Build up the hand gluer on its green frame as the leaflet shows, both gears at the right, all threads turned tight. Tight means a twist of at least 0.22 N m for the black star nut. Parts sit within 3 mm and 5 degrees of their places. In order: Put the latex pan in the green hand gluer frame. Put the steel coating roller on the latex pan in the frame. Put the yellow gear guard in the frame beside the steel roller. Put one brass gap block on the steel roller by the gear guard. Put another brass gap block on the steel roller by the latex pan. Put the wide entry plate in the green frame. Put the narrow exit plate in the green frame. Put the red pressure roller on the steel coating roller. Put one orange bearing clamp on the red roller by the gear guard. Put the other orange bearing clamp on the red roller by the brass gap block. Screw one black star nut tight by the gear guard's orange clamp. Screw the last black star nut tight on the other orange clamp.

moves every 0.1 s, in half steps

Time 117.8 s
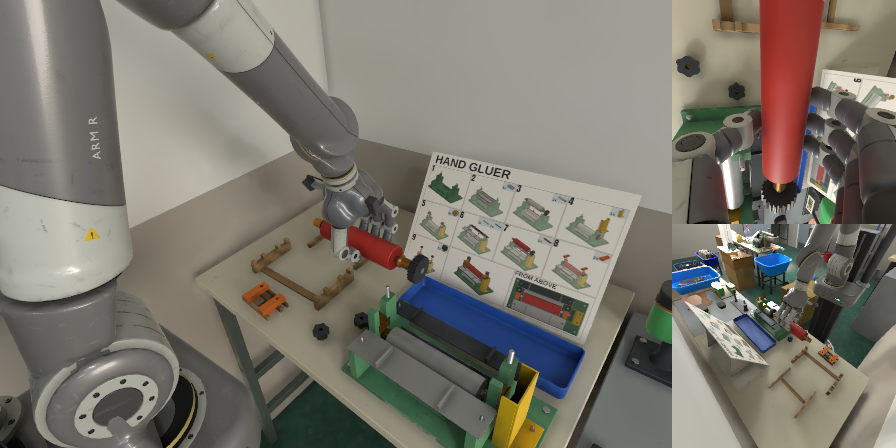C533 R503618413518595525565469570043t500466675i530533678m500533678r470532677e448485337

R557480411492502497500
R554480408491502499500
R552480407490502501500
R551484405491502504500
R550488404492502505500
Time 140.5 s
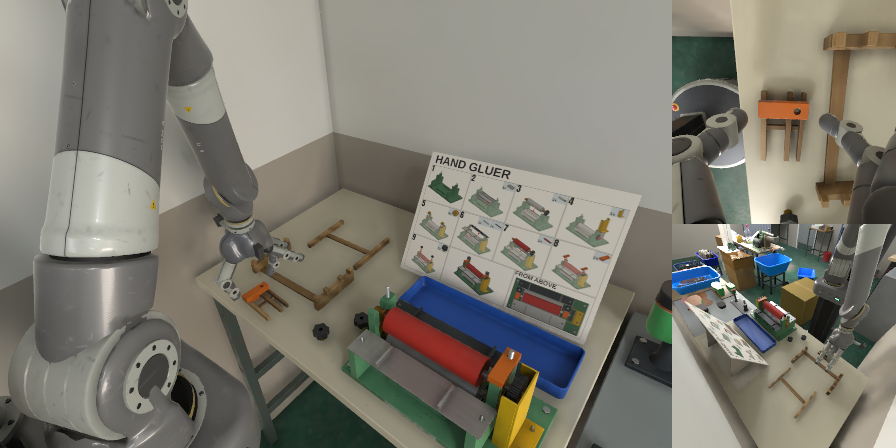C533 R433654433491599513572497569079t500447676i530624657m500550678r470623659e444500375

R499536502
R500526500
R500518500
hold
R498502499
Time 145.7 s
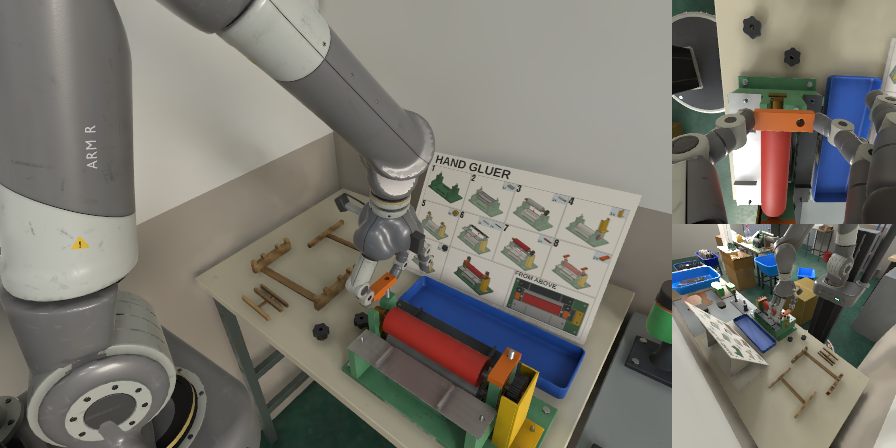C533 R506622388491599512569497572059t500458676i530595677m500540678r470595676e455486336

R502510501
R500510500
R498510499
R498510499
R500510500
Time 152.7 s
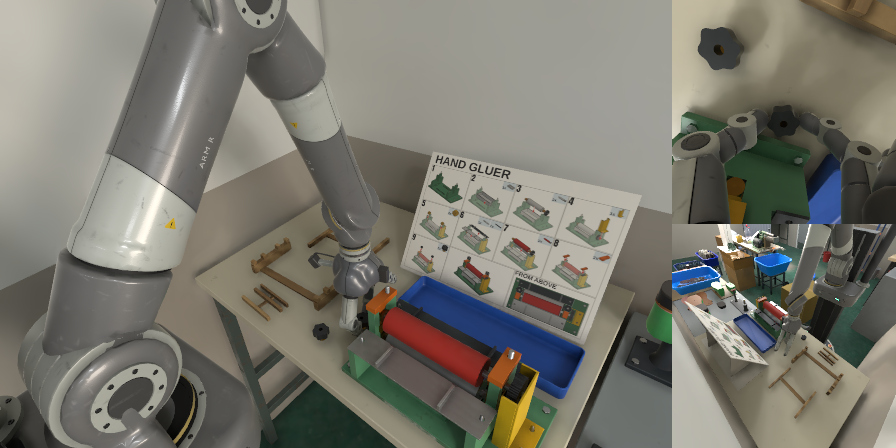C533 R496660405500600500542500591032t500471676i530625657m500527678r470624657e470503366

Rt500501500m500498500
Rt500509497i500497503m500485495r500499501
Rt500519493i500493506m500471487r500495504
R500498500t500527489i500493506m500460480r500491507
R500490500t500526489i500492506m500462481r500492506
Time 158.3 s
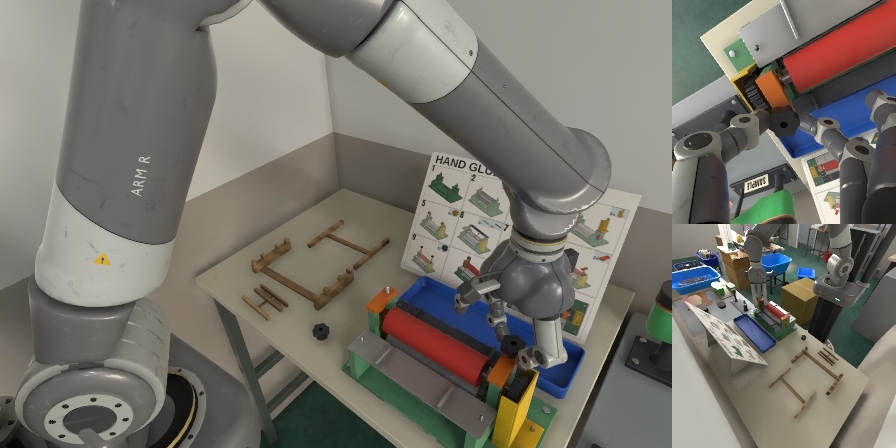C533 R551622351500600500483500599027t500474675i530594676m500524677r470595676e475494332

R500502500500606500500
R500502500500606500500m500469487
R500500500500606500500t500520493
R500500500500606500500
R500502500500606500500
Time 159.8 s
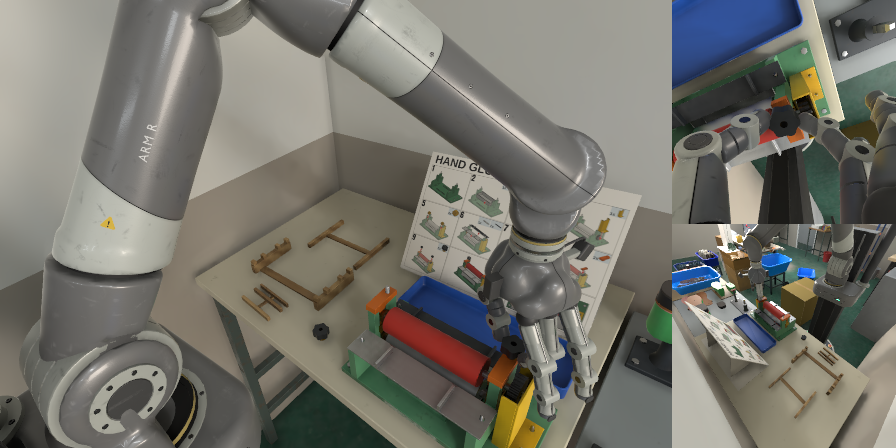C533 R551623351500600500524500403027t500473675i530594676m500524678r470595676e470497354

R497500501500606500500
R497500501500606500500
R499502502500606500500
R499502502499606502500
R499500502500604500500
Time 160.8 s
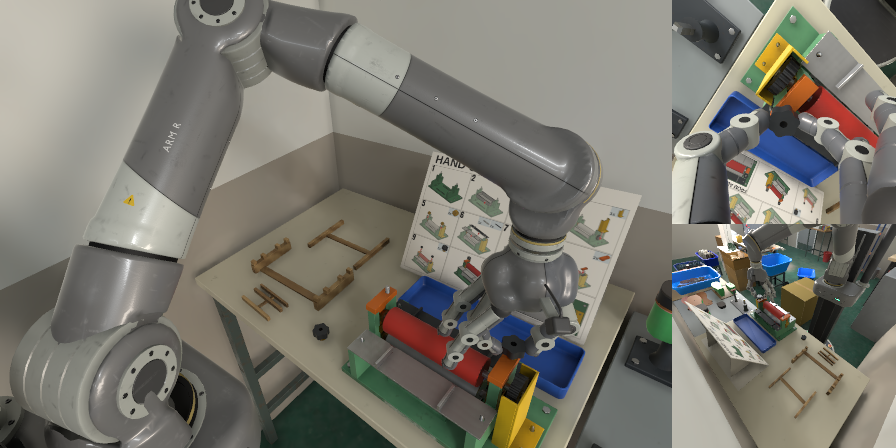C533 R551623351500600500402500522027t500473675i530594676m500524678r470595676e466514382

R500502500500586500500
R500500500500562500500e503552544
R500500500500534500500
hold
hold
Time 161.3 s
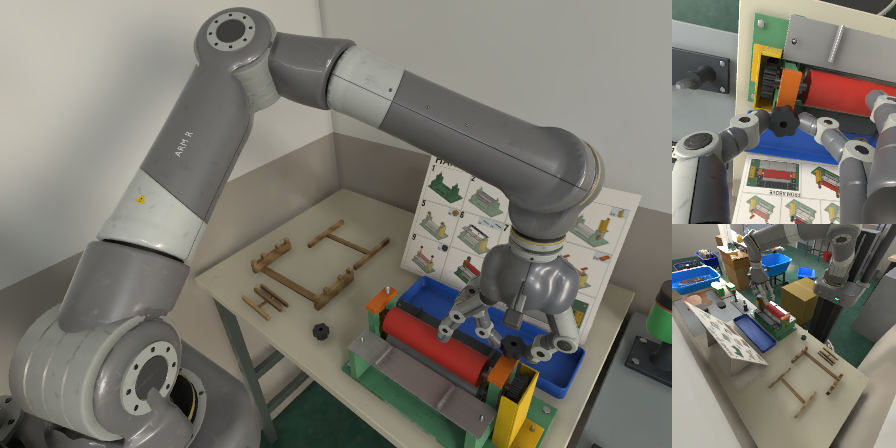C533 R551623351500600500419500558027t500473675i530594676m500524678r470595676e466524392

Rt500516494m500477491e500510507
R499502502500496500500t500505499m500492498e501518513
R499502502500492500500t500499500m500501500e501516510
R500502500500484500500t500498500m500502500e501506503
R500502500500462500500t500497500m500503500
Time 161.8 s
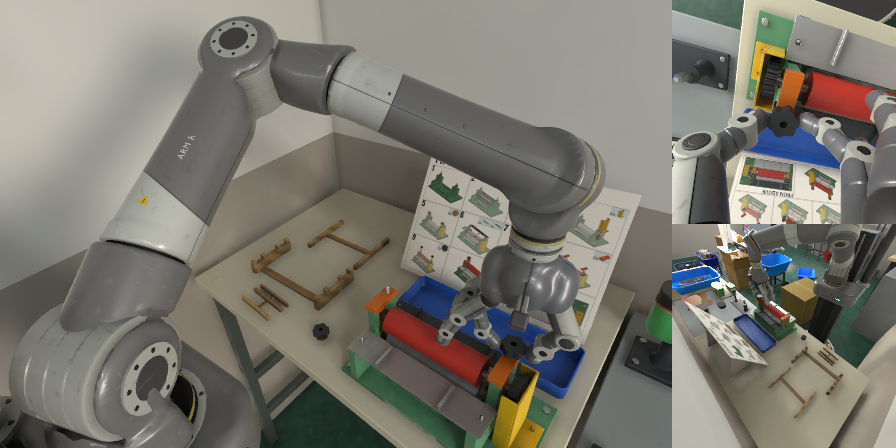C533 R551623351500600500413500549032t500471676i530594676m500526678r470595676e466527393

R500502500500436500500t500496500m500503500e501456465
R498500499500414500500t500495500i500514493m500505500r500515492
R498498499500398500500i500517491r500520489
R500498500500392500500t500498500i500517490r500520488
R502498501500392500500i500516489r500515489
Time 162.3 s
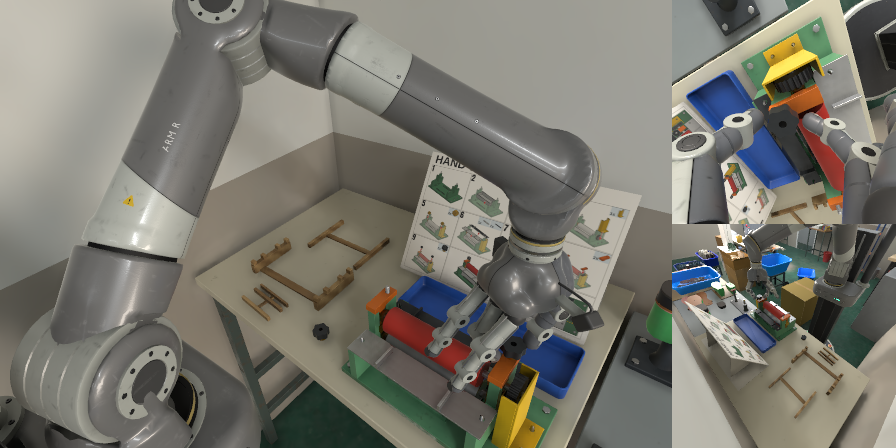C533 R551623352500600500407500462042t500466676i530611667m500531678r470615665e466513381

R500498500500392500500i500513490r500511491
R500498500500392500500i500510492
R500500500500394500500i500506495r500504496
R500500500500394500500r500502498
R500500500500394500500
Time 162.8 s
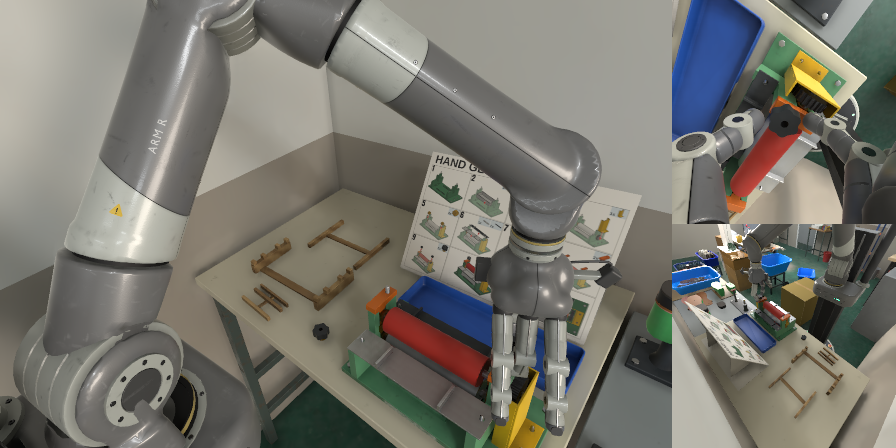C533 R551623352500600500486500401042t500466676i530625657m500532678r470624657e468502366

R500498500500394500500
R500498500500392500500
R498500499500392500500
R499500497502392501500
R500500500502394501500
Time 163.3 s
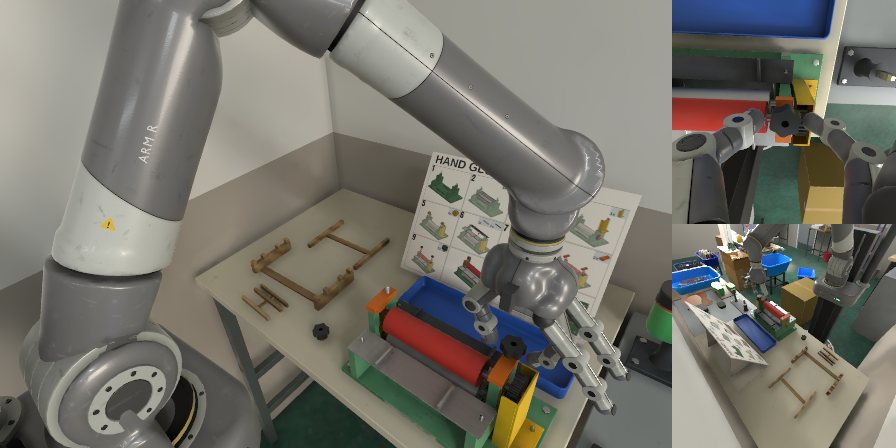C533 R551623351500600500578500438042t500466676i530625657m500532678r470624657e470497353

R502498501500394500500
R500498500500392500500
R498500499500392500500
R498500499500394500500
R500500500500394500500
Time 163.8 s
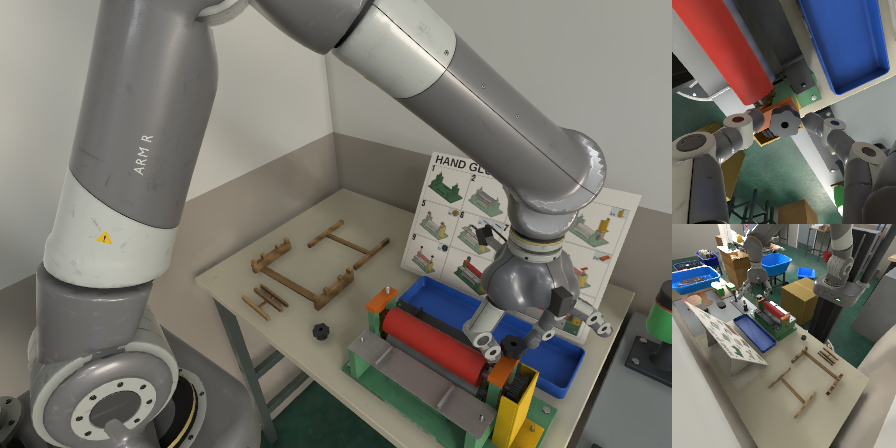C533 R551623352500600500593500536042t500466676i530625657m500532678r470624657e472495344

R500500500500392500500
R500500500500392500500
R501500498500394500500
R500500500500396500500
R500498500499400502500
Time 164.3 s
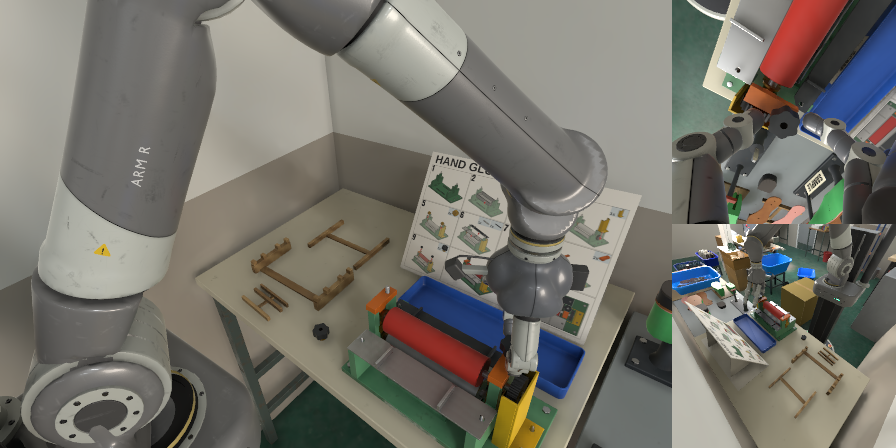C533 R551623351500600500518500598042t500466676i530625657m500532678r470624657e473494337

R500500500499414502500
R502500501500434500500
R500500500500464500500
hold
R500500500500500500500
hold
Rt500504500m500497500
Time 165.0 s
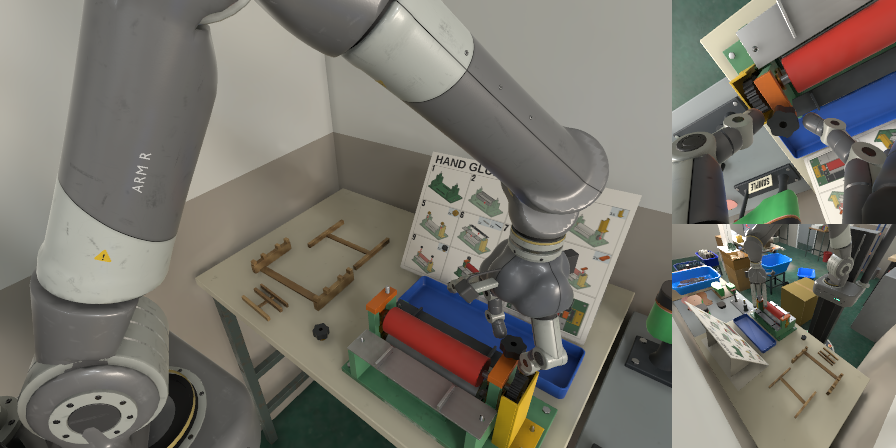C533 R551623352500600500477500597042t500466676i530625657m500532678r470624657e474494334

Rt500505500m500495500
R500500500500502500500t500505500
R500500500500506500500t500505500m500495500
R500500500500514500500t500505500m500495500
R500500500500532500500t500499500m500495500
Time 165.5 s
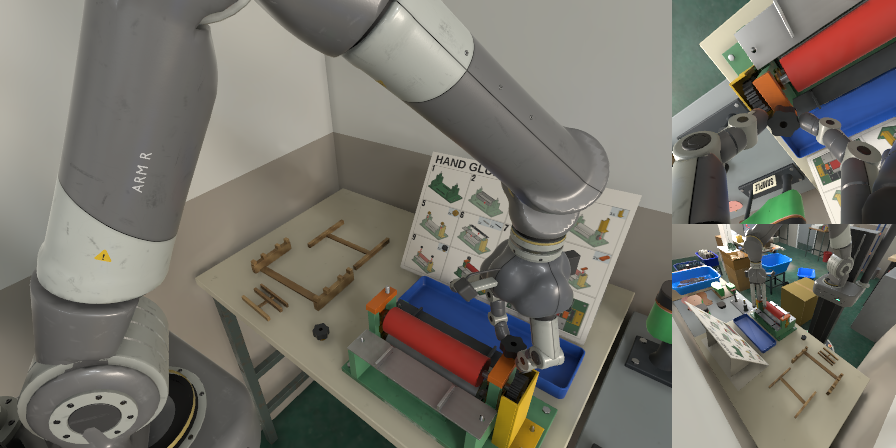C533 R551623352500600500482500598032t500471676i530625657m500526678r470624657e474494335

R500500500500554500500t500507498i500498502m500490497r500499502
R499500502500576500500t500514495i500493506m500479492r500495504
R498500499500594500500t500523491m500469486r500493506
R498500499500600500500i500492506r500492506
R498500499500600500500i500492506m500469487r500492506
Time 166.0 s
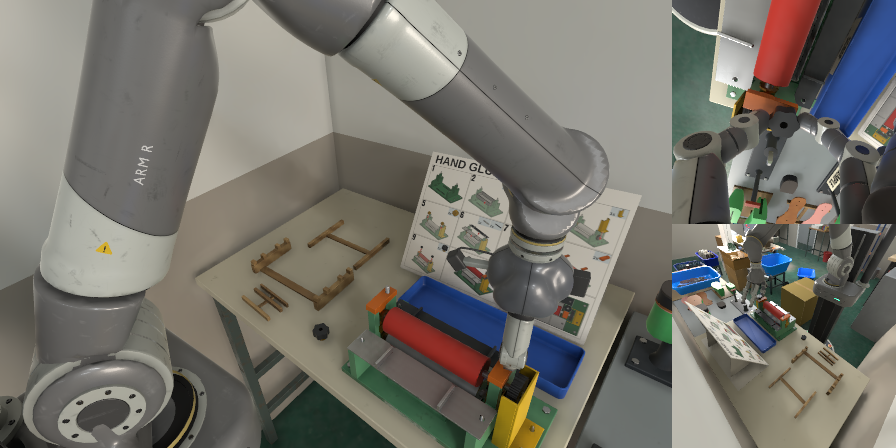C533 R551623352500600500554500584028t500473675i530618663m500524678r470618662e473494339

R500498500500600500500t500521493i500492506r500492506
R500498500500602500500i500492505r500492505
R498498499500602500500i500492505r500492505
R498498499500600500500i500492505r500492505
R500500500500600500500i500492505r500492505e493506533
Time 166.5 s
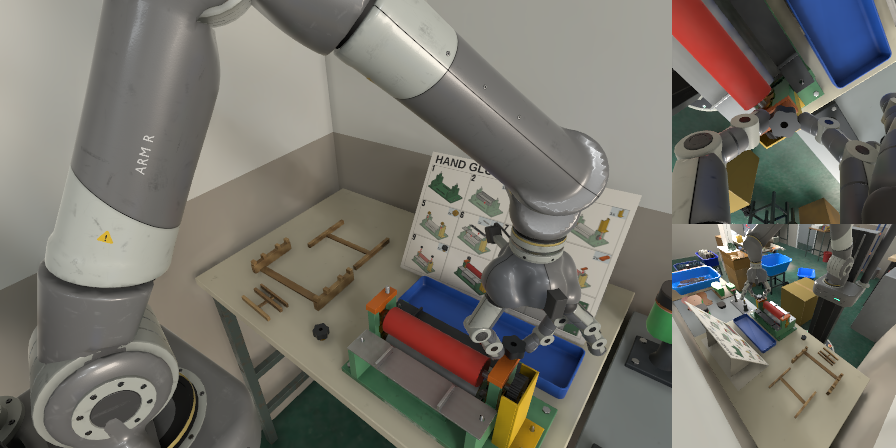C533 R551623352500600500600500503028t500473675i530606671m500525678r470606670e472495345

R500498500500600500500i500492504m500468486r500492505
R498498499500600500500r500492504
R498500499500602500500
R497498501500600500500i500496502
R497498501500600500500
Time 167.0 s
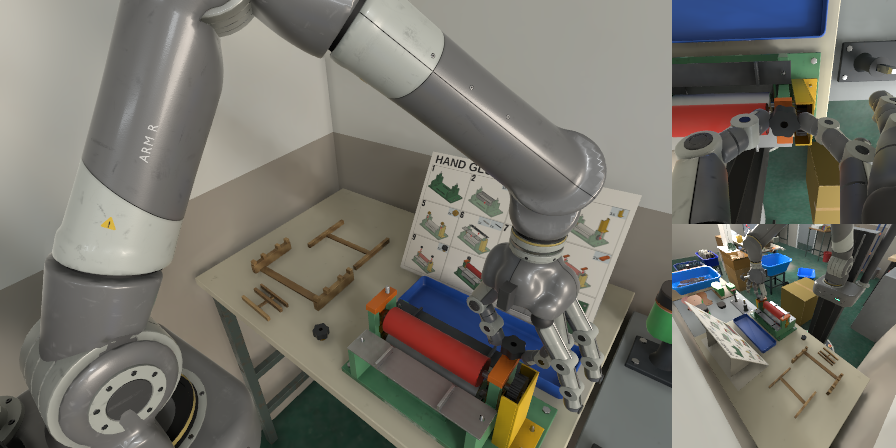C533 R551623352500600500559500419028t500473676i530597675m500525678r470596676e470497354

R498500499500600500500i500497501r500498501
R498498499500600500500
R497498501500600500500
R497500501500602500500
R497498501500602500500
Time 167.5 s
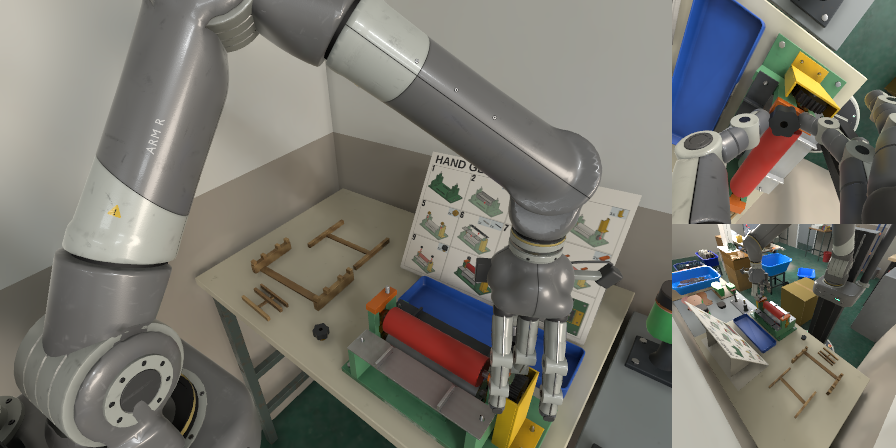C533 R551623351500600500466500406028t500473676i530594676m500524678r470594676e468502366

R497498501499600502500
R497500501500600500500
R497500501500600500500
R497498501500600500500
R499498502500602500500
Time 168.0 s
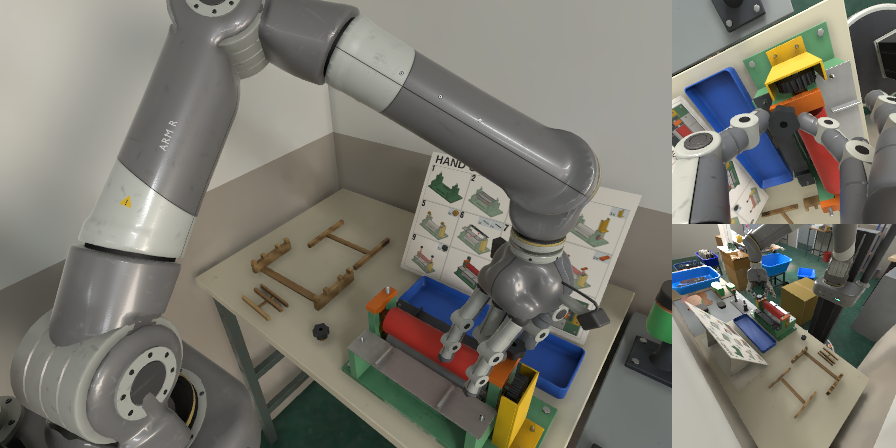C533 R551623351500600500403500475028t500473676i530594676m500524678r470594677e466512380

R499498502500602500500
R497498501500598500500
R500498500500582500500
R500498500500564500500e503552540
R500498500500538500500
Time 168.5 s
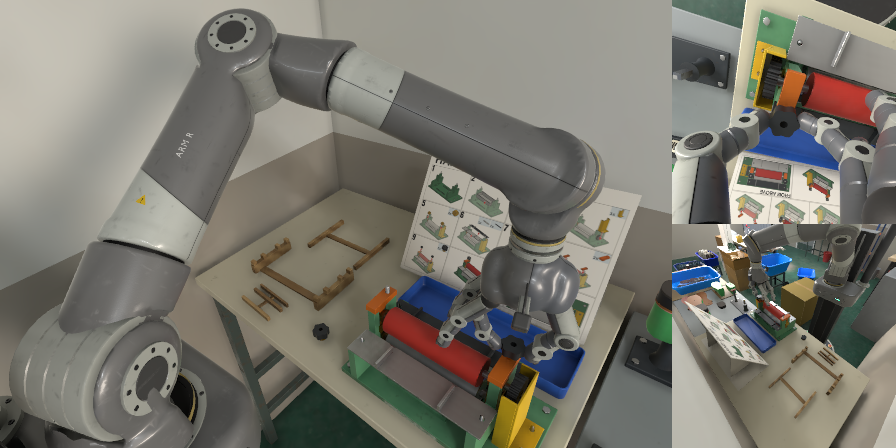C533 R551623351500600500414500550028t500473676i530594676m500524678r470594677e466526393

hold
hold
Rt500517494m500475490
R499498502500498500500t500506498m500490497
R499498502500492500500t500499500m500501500
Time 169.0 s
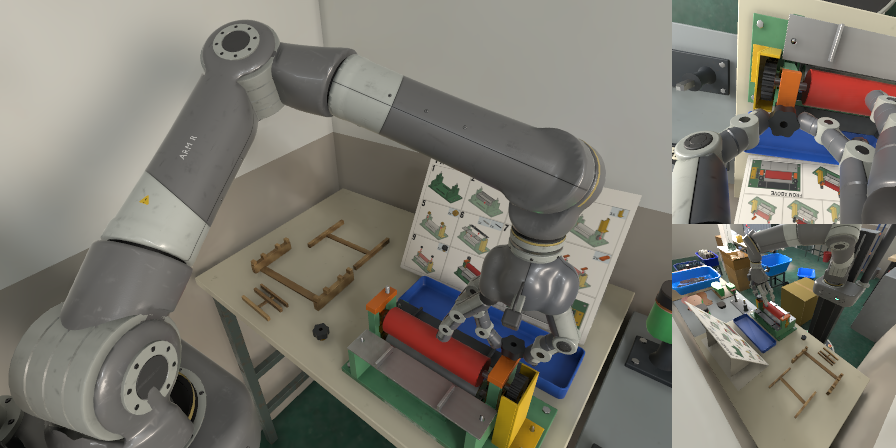C533 R551623352500600500420500559028t500473676i530594676m500524678r470594677e466528394

R500498500500484500500t500498500m500502500
R500500500500462500500t500497500m500503500
R498500499500436500500t500496500m500503500
R498500499500414500500t500495500i500514493m500505500r500514493
R498500499500400500500t500497500i500520489r500517491
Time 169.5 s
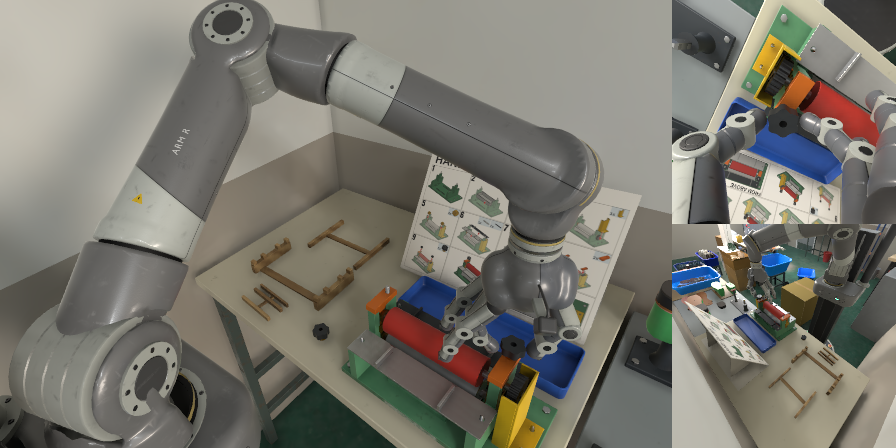C533 R551623352500600500401500516038t500468676i530597675m500529678r470597675e466520388

R500498500500396500500i500520488r500517490
R500498500500394500500i500516489r500515490
R500498500500394500500i500512491r500513490
R500500500500396500500r500510492
R500500500500396500500i500504496r500506495
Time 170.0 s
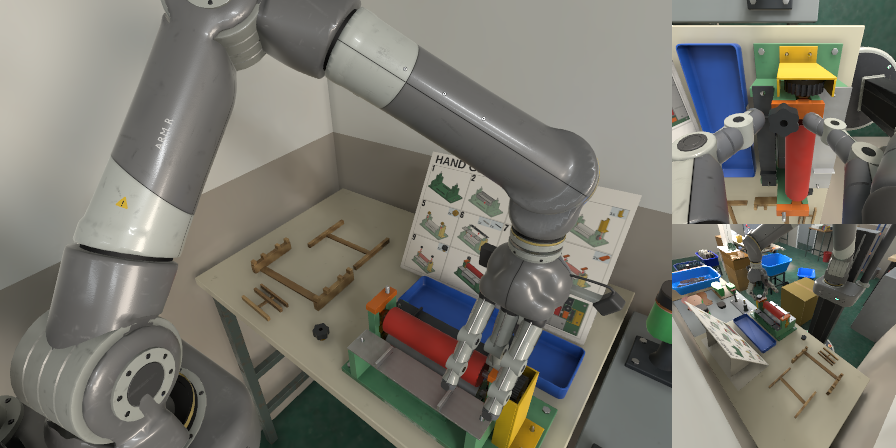C533 R551623352500600500434500425042t500466676i530623658m500532678r470621660e467506373

R500498500500394500500r500503497
R500498500500394500500i500501499
R500500500500396500500i500505496r500500499
R500500500500396500500i500505496r500504496
R500498500500396500500i500503497r500505496
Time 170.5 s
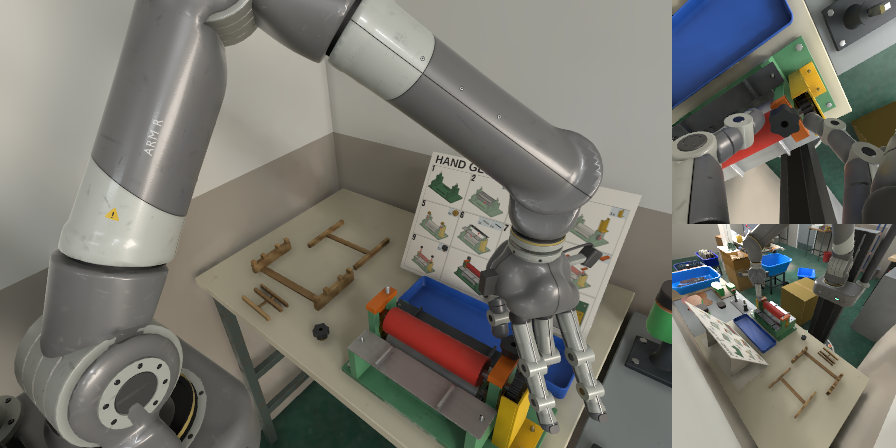C533 R551623352500600500530500405042t500466676i530625657m500532678r470620661e469499359

R500498500500396500500
R498500499502394501500
R500500500502394501500i500503497r500501499
R500500500500396500500
R500498500500396500500
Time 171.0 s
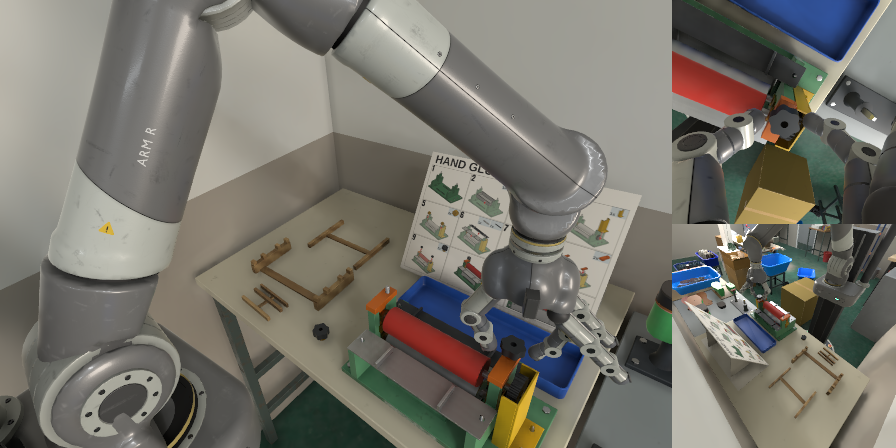C533 R551623352500600500597500475042t500466676i530622659m500532678r470625657e471495349

R498500499500394500500
R500500500500394500500
R500500500500396500500i500503497
R500500500500396500500
R500500500500394500500
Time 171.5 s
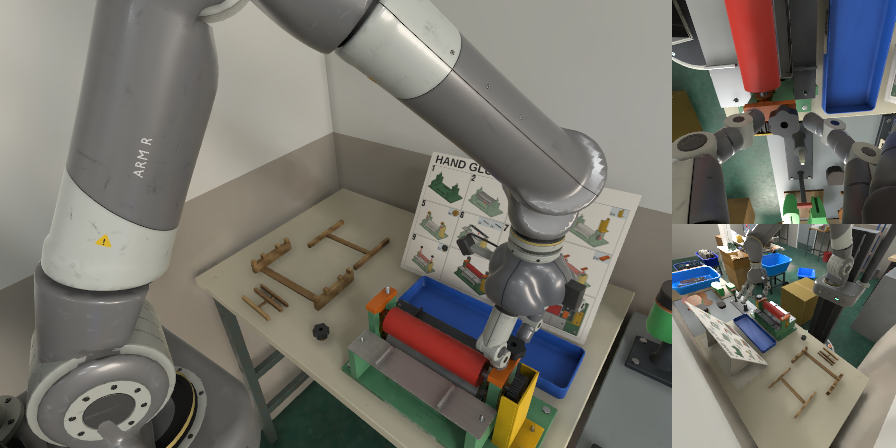C533 R551623352500600500572500570042t500466676i530622659m500532678r470625657e473494341

R500498500500394500500
R500498500500400500500
R500500500500416500500
R501500498500436500500
R501500498500466500500
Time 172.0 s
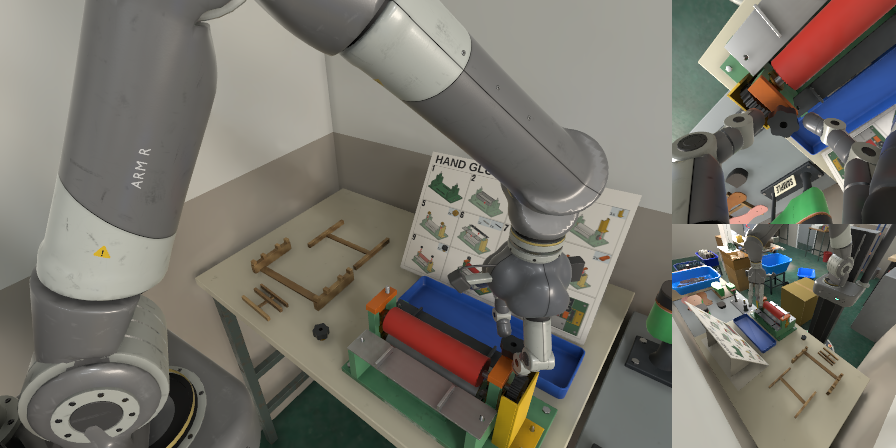C533 R551623351500600500494500600042t500466676i530622659m500532678r470625657e474493335

R500500500
R499500502500500500500
hold
R500500500t500505500i500502498m500496500
Rt500506500m500495500
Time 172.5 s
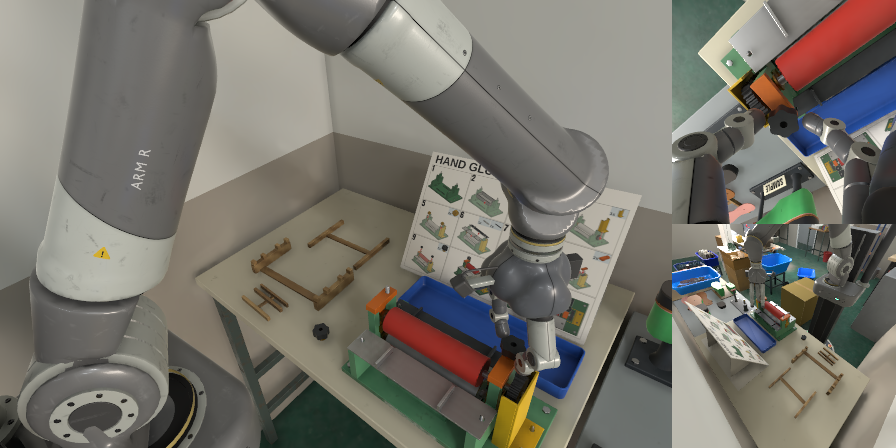C533 R551623351500600500490500599038t500468676i530622660m500530678r470625657e474493335

R500500500500502500500m500495500
R500500500500508500500t500506500i500503497m500495500
R500500500500516500500t500501500m500495500
R500500500500534500500t500501500m500499500
R500500500500556500500t500509497i500502498m500488496r500498502
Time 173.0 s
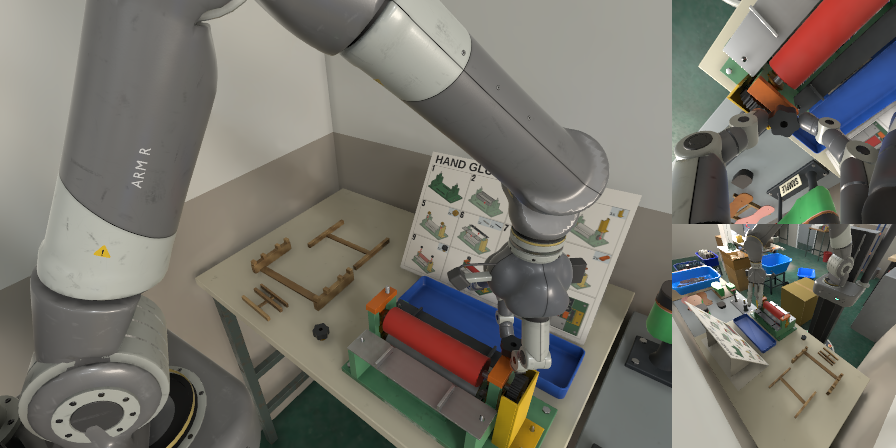C533 R551623351500600500510500600031t500471676i530621661m500526678r470625657e474493336

R500500500500580500500t500517494i500499501m500477491r500494505
R500500500500598500500t500522491i500495504m500468486r500493506
R500498500500604500500i500493505r500493506e492504531
R500498500500606500500t500521492i500492506r500492506
R500498500500606500500i500492505r500492506
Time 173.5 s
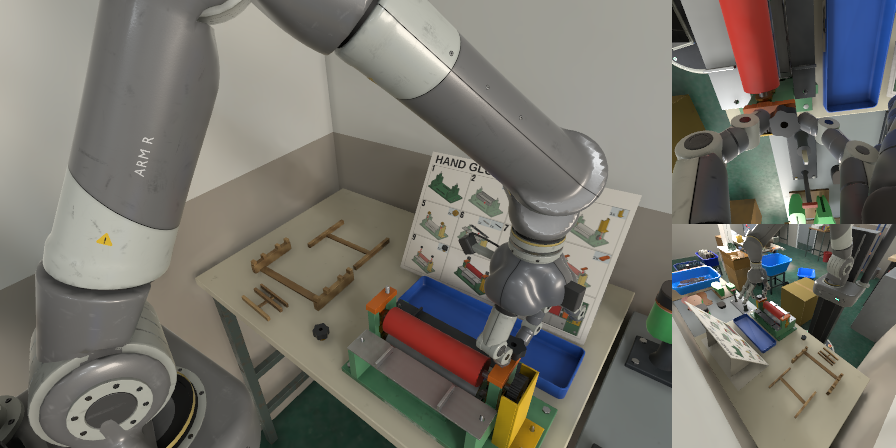C533 R551623351500600500587500550027t500474675i530612667m500525678r470614666e473494343

R500498500500606500500i500492505r500492506
R500498500500604500500i500493504r500492505
R500498500500604500500i500493504r500495503
R500498500500606500500i500493504
R498498499500606500500i500494503r500496502
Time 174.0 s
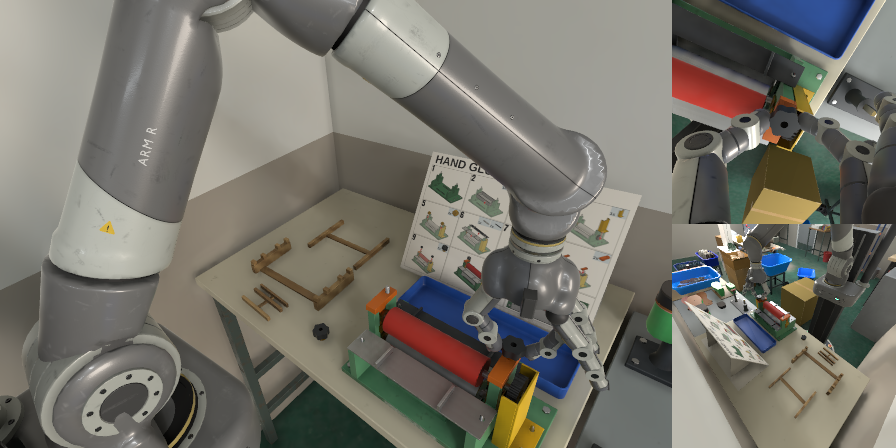C533 R551623352500600500592500462027t500474675i530602673m500525678r470606671e471496350

R498498499500606500500
R498498499500606500500i500497501r500495503
R498498499500604500500i500497501r500495502
R498498499500604500500
R498498499500606500500i500497501
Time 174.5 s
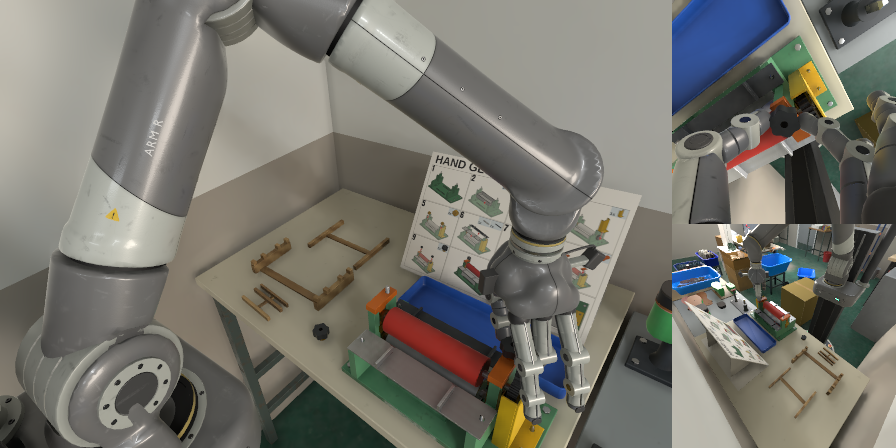C533 R551623352500600500506500400027t500474675i530596676m500525678r470598675e469499360

R498498499500606500500r500496502e491526551
R497498501500606500500
R497498501500604500500
R497498501500604500500
R497498501500606500500
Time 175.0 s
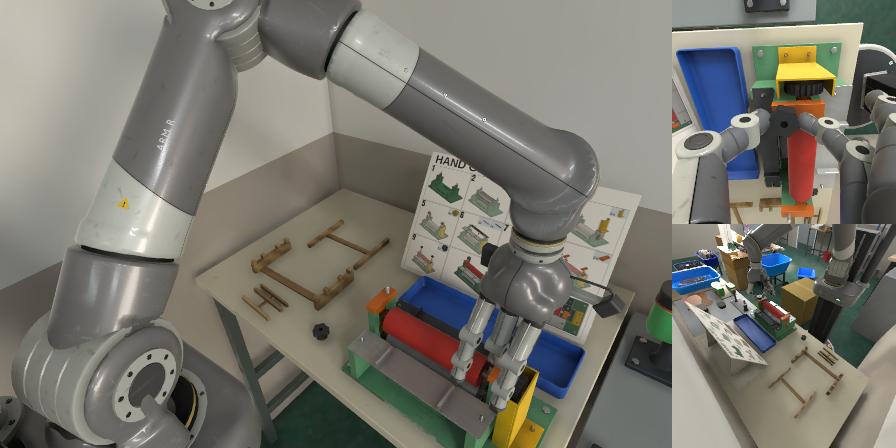C533 R551623351500600500418500442027t500474675i530594676m500525678r470595677e467508375

R497498501500606500500
R497498501500604500500
R497498501500604500500
R497498501500602500500
R497498501500586500500
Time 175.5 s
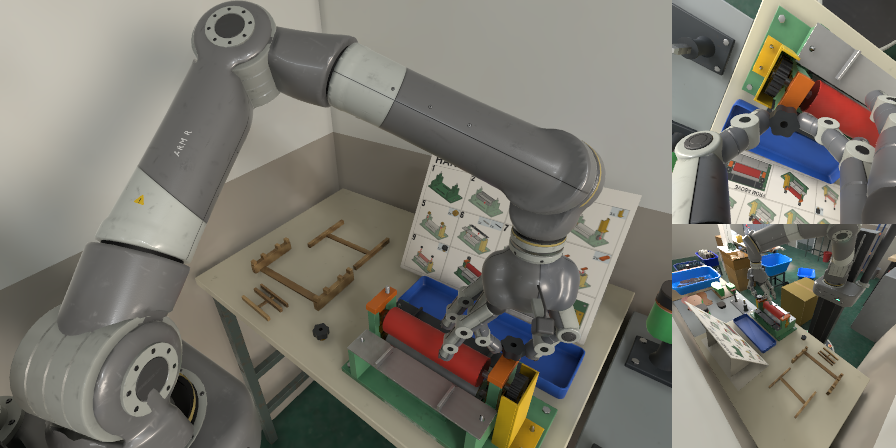C533 R551623351500600500407500537027t500474676i530594676m500524678r470595677e466522390

R497498501500564500500
R497498501500534500500
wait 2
Rt500516495m500476491
Rt500505499m500492498
R499498502500492500500t500499500m500501500
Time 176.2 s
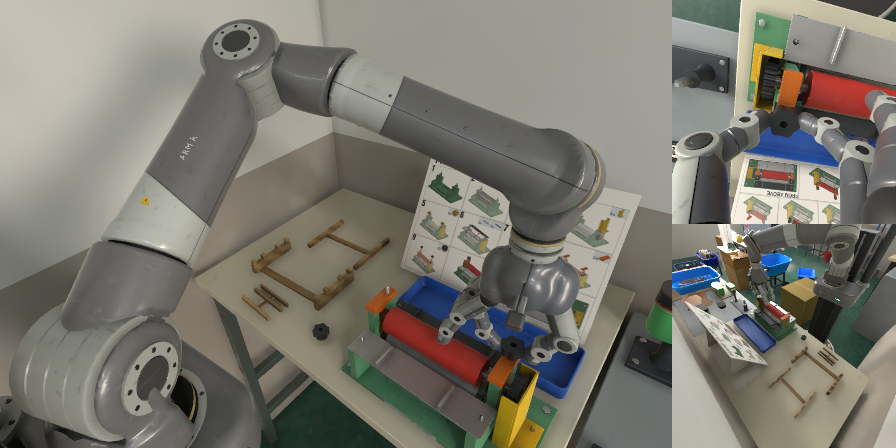C533 R551623351500600500417500556028t500473676i530594676m500524678r470595677e466527394

R499498502500482500500t500498500m500502500
R500500500500460500500t500497500m500503500
R498500499500436500500t500497499m500504499
R498500499500414500500t500496499i500514493m500505500r500515492
R500498500500402500500i500517491r500522487
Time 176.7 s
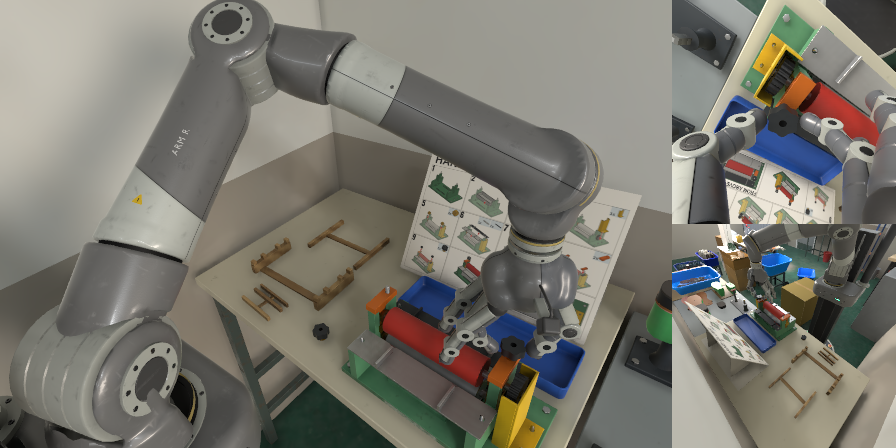C533 R551623352500600500401500512037t500468676i530597675m500529677r470598675e466519388

R501498498500398500500t500498500i500517490r500522486
R500500500500396500500i500516489r500514490
R500500500500396500500i500513490r500510492
R500498500500396500500i500510492
R500498500500396500500i500506495r500504496
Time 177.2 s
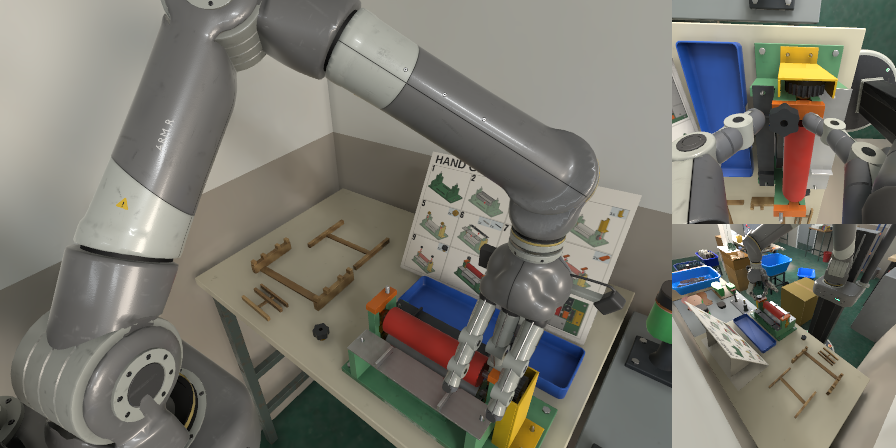C533 R551623352500600500437500423041t500466676i530621660m500531678r470623659e467506373

R500498500500396500500
R500500500500396500500
R500500500500398500500
R498500499500398500500
R498498499500396500500
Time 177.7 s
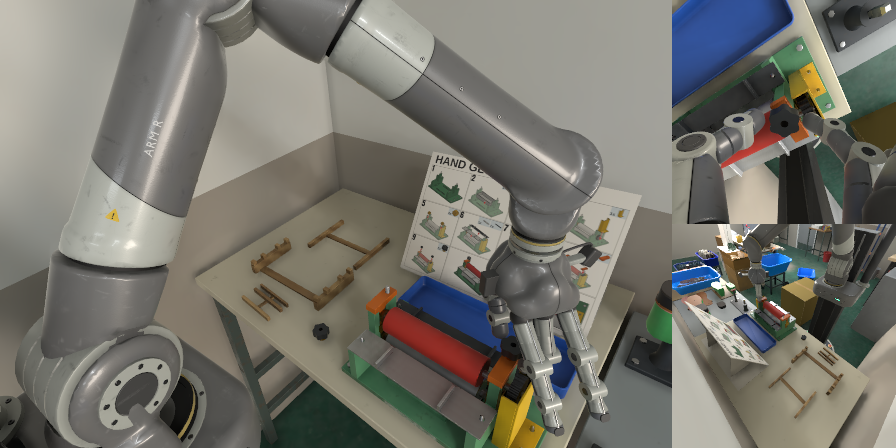C533 R551623351500600500531500405041t500466676i530624657m500531678r470624657e469499359

R500498500500396500500
R500500500502398501500
R500500500502396501500
R500500500500396500500
R500498500500398500500
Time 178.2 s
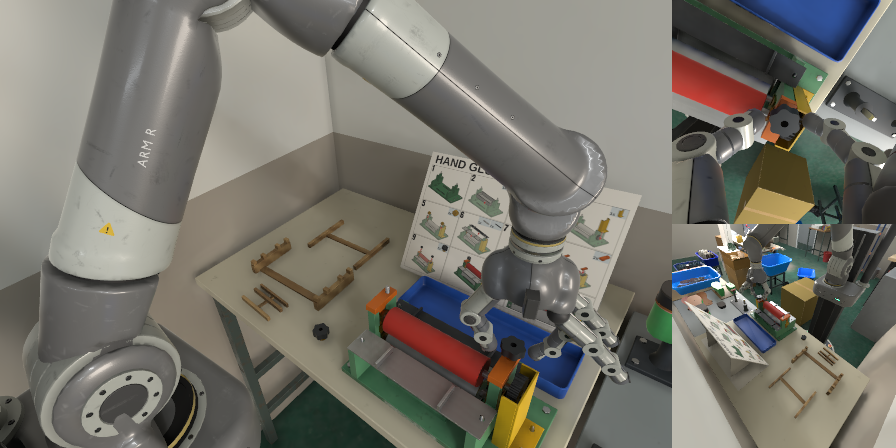C533 R551623351500600500594500466041t500466676i530624657m500531678r470624657e471496349

R500500500500398500500
R500500500500396500500
R500500500500396500500
R500498500500396500500
R500500500500396500500
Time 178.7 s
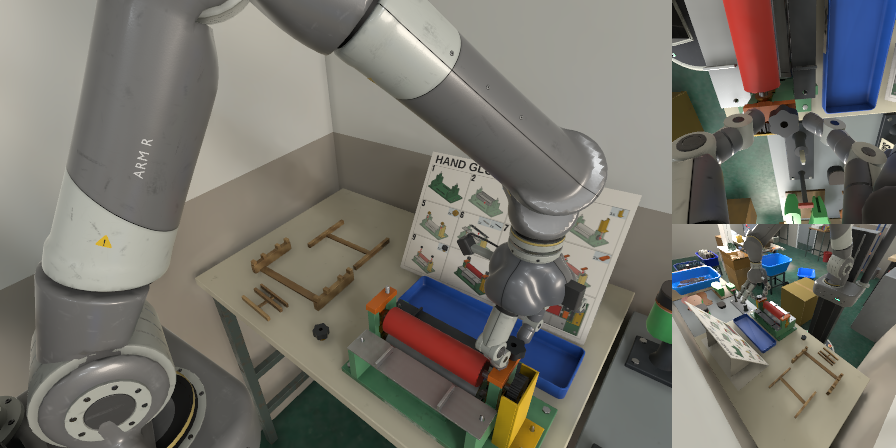C533 R551623352500600500573500569041t500466676i530624657m500531678r470624657e473494341

R500500500500396500500
R500500500500400500500
R500498500500416500500
R500500500500438500500
R500500500500466500500
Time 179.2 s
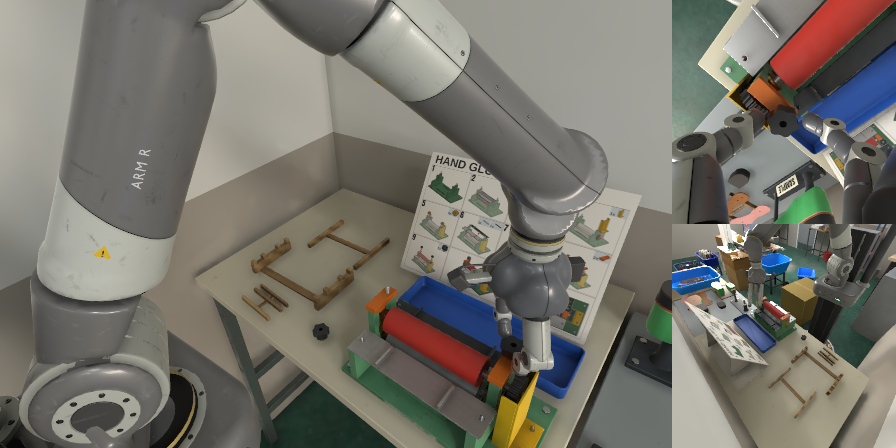C533 R551623352500600500497500600041t500466676i530624657m500531678r470624657e474494336

hold
hold
Rt500504500m500496500
R500500500500504500500
R500500500500508500500t500504500m500496500
